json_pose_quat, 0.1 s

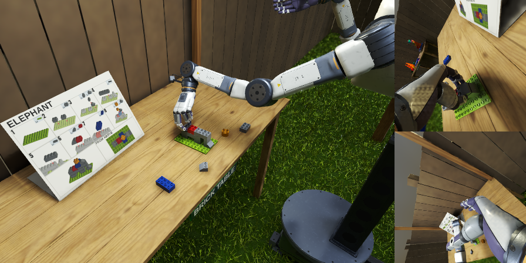R 498 -83 482, 16 98 7, 90 -12 -41, 96, tips 15 -12 123, 21 106 124, 4 106 125, -13 107 122, -28 104 102. L 589 435 66, -28 -5 -96, 18 -98 0, 26, tips 15 -26 124, 24 -66 125, 6 -67 125, -10 -42 56, -22 -42 51. Base. Camera -49 1059 735, 53 -58 -62, -73 -68 0
{"right": {"position": [0.498, -0.083, 0.482], "rotation": [0.578, -0.602, -0.322, -0.447], "gripper": 0.096, "thumb": [0.015, -0.012, 0.123], "index": [0.021, 0.106, 0.124], "middle": [0.004, 0.106, 0.125], "ring": [-0.013, 0.107, 0.122], "little": [-0.028, 0.104, 0.102]}, "left": {"position": [0.589, 0.435, 0.066], "rotation": [0.013, 0.986, 0.089, -0.142], "gripper": 0.026, "thumb": [0.015, -0.026, 0.124], "index": [0.024, -0.066, 0.125], "middle": [0.006, -0.067, 0.125], "ring": [-0.010, -0.042, 0.056], "little": [-0.022, -0.042, 0.051]}, "base": [0.000, 0.000, 0.000]}

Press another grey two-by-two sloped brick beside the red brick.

{"left": {"position": [0.589, 0.434, 0.062], "rotation": [0.013, 0.986, 0.088, -0.142], "gripper": 0.011, "thumb": [0.019, -0.058, 0.112], "index": [0.022, -0.049, 0.120], "middle": [0.005, -0.051, 0.119]}}
